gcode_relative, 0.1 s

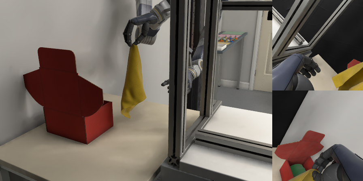R 548 5 358, 31 -21 -93, 62 -69 36, 0, tips 15 42 122, 21 56 125, 5 56 125, -13 52 122, -28 54 109. L 449 109 170, 74 -63 -23, -65 -76 0, 46, tips 15 -16 124, 21 -78 125, 4 -77 126, -13 -78 122, -27 -81 110. Base. Camera 1452 559 549, -81 -49 -34, -51 86 -3

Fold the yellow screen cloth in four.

T1 G91 G1 X0.3 Y0.8 Z-0.2 A0.5 B-1.2 C-1.8 S0.0
T2 G91 G1 X2.2 Y1.5 Z-0.9 A-0.1 B0.3 C0.0 S45.6
T2 M100 (index) -0.1 1.2 0.0
